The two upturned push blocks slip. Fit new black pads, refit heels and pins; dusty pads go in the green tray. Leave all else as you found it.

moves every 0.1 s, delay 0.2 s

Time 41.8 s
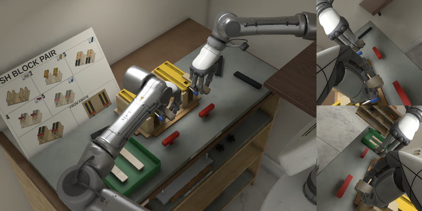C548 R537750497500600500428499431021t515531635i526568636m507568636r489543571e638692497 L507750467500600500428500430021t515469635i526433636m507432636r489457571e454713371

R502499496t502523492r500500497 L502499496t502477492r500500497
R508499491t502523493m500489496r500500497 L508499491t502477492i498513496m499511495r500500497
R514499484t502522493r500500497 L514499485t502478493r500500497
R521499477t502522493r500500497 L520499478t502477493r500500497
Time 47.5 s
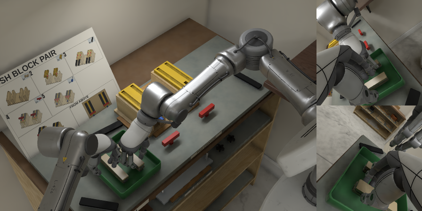C548 R480768432498600502429500430022t515531634i526568635m507569636r489547560e575702490 L460747412500600500428500430032t515474634i526426636m507425636r489457571e440709310

R502484500t500498500i500502500m500502500 L502500509500495500500
R508480505500501500500t499494500i500506500m500507500r500499502 L502501516500490500500
R516481512500503500500t499493500i500508500m500508500r500498506 L502501523500486500500
R527486522500506500500t499495500r500497507 L502502528500483500500
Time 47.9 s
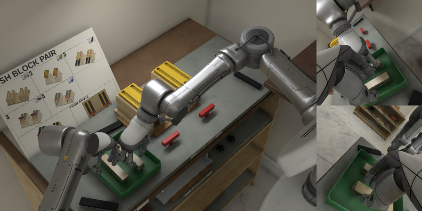C548 R480765432498600502429500430024t515530634i526570635m507570636r489547560e575701490 L459747413500600500431500428032t515473634i526426636m507425636r489457571e440709311

R536491531500509500500r500498507 L503502530501482501500e499500518
R543495536499510500500r500499505e549493515 L503502531501481501500
R544495536499510500500e553492513 L502502531501481501500
R544495536500510499500r500500502e554491510 L501502530501481500500
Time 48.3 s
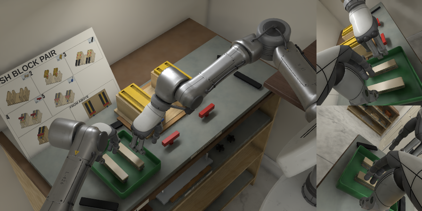C548 R489760440498600502423500436038t514524634i526577635m507578636r489544568e588697495 L460749424501600499448500415032t515473634i526426636m507425636r489457571e440710318

R544496537500510499500e553494506 L501503530501481500500
R544495537500510499500e554493503 L501502531501480501500
R543495537500510499500e554492500 L502503531501481501500
R543495537500510499500e550491496 L502502530501481501500
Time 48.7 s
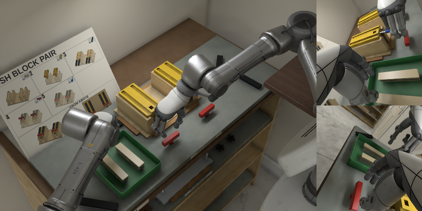C548 R507758456498600502415499448039t514523634i526578635m507578636r489544571e611693499 L460750436501600500473500404032t515473634i526426636m507425636r489457571e440710326

R543495537500510499500e550491493 L501504529501481501500
R543495536499510499500e548490490 L501505529500481501500
R544495536500511499500 L501507528501481501500
R543495536500511499500 L501510527501481501500
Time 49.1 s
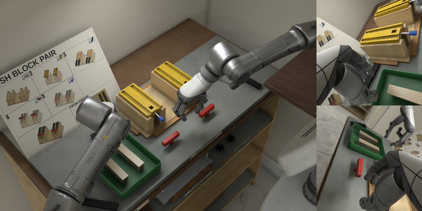C548 R527756473498600501407499462039t514523634i526578635m507578636r489544571e633690498 L460752451500600500502500400032t515473634i526426636m507425636r489457571e441713338

R543495536500510499500 L501513525501480501500
R540497539500510499500 L501515525500480500500
R536499542500511499500 L500517523500481500500
R528503547500512499500 L500518522501482501500
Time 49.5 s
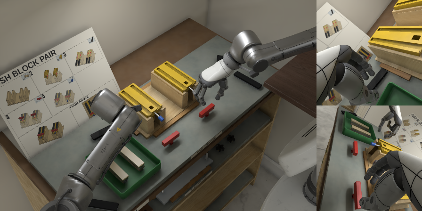C548 R543754486499600501403499475039t514523634i526578635m507578636r489544571e653686491 L460755461500600500526500403032t515473634i526426636m507425636r489457571e445717350

R521506549500511499500 L500518520501483501500
R513509552500511499500e498502502 L500514516500486501500
R506511553500511500500 L500509510500490501500
R502512553501511500500 L500504504
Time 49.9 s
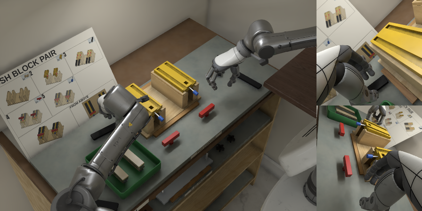C548 R555756505499600500400499490039t514523634i526578635m507578636r489544571e663685487 L460762470501600500549500413032t515473634i526426636m507425636r489457571e450722361

R501513553501510499500 L501502500
R501513550501510499500
R501512546501509500500
R501509535501507500500
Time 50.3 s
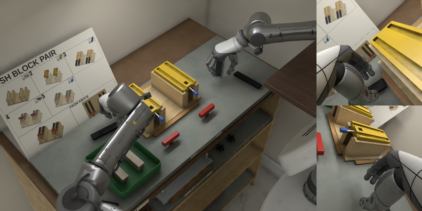C548 R557761528500600500400500505039t514523634i526578635m507578636r489544571e658688490 L460765473500600500557500418032t515473634i526426636m507425636r489457571e452724365

R500505523501505500500
R499501511
R499499503
hold
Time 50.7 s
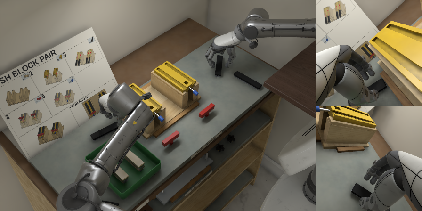C548 R558766544500600499401500516039t514523634i526578635m507578636r489544571e653692493 L461765474500600500557500418032t515473634i526426636m507425636r489457571e452724365

hold
hold
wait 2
R499498497 L499499498
hold
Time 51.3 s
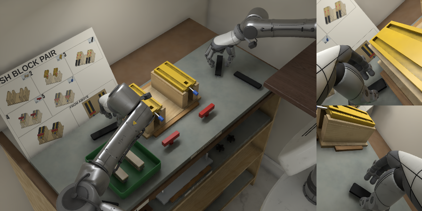C548 R557766544500600500401500516039t514523634i526578635m507578636r489544571e652692493 L460765473500600500557500418032t515473634i526426636m507425636r489457571e452724365

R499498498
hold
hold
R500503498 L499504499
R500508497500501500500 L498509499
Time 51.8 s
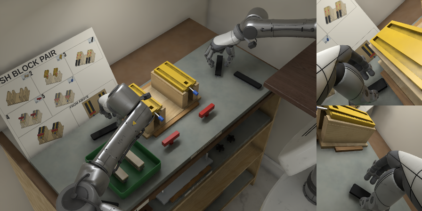C548 R557765544500600500401500516039t514523634i526578635m507578636r489544571e652692493 L460765473500600500557500418032t515473634i526426636m507425636r489457571e452724365

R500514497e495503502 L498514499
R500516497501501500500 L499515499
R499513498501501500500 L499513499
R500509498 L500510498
